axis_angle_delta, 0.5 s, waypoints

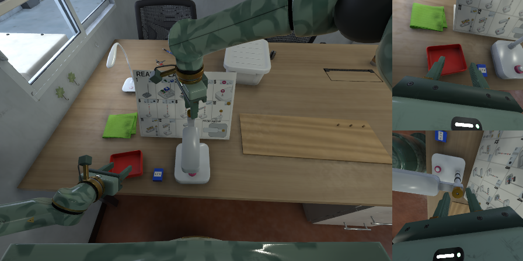R 485 14 288, 0 0 -100, 92 39 0, 38. L 371 270 111, 75 -15 -64, -19 -98 1, 59. Base. Head 0 54. Camera 119 0 679, 59 0 -81, 0 -100 0

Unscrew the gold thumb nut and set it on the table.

right position: 0.0 0.0 -1.0; rotation: 0.76 -0.58 -0.31 0.2
left position: 0.0 0.0 0.0
head: 0.1 -0.1
